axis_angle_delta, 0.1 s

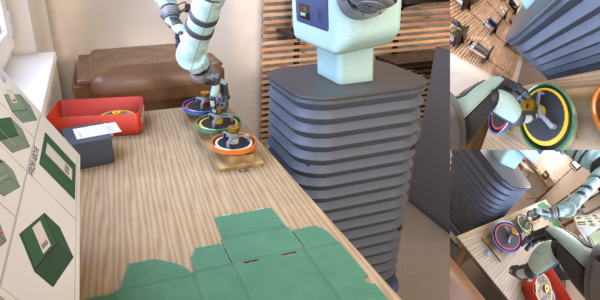R 381 -350 192, 0 0 -100, -13 99 0, 42, tips 13 12 104, 20 67 105, 5 66 105. L 340 -58 90, 0 0 -100, 76 65 -1, 22, tips 14 -21 104, 20 -55 105, 6 -56 105. Base. Camera 671 1127 529, -25 -87 -42, -96 29 -2

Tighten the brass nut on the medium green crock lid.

right position: 0.0 0.0 0.0; gripper: 4.2; thumb: 0.0 0.0 0.0; index: -0.1 0.0 -0.1; middle: 0.0 0.0 0.0
left position: 0.1 -0.1 0.0; rotation: 0.00 0.00 -1.00 24.0; gripper: 0.7; thumb: 0.0 -2.2 -0.7; index: -0.2 1.0 -0.3; middle: -0.1 1.0 -0.4
base: 0.0 0.0 0.0
